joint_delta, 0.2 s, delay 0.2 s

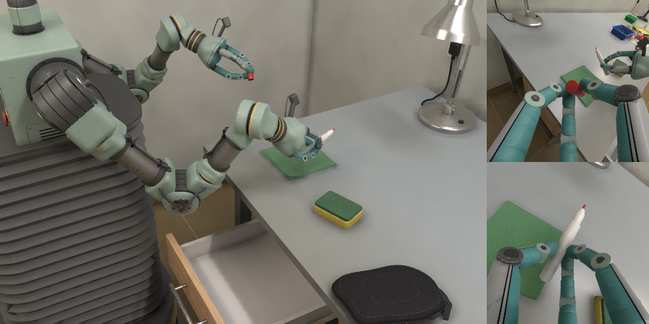R joints 32 2 23 118 59 -126 116, 595 -318 833, 79 9 -61, 7 -100 -5, 7, tips 0 -24 145, 6 1 147, -4 2 146. L joints 42 10 -28 121 68 -96 173, 555 -34 931, 61 -69 -39, -32 -67 68, 9, tips 0 26 146, 6 -2 148, -5 -2 147. Torso joints 231. Camera -70 -1231 1576, 37 73 -58, 89 -46 0

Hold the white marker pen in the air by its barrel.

R427512496539620601331515t500517493i473487479m525486480 L496498499500496503497499t500492497i487506491m513506491
